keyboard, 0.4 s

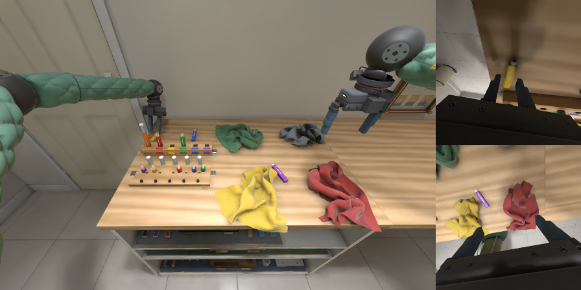R 383 273 400, 0 100 0, 100 0 3, 110. L -343 489 725, -7 91 -42, 99 0 -17, 33. Base. Camera 533, 0 64 77, 100 0 0

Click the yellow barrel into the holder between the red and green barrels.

L> d2 f24 s5 q2
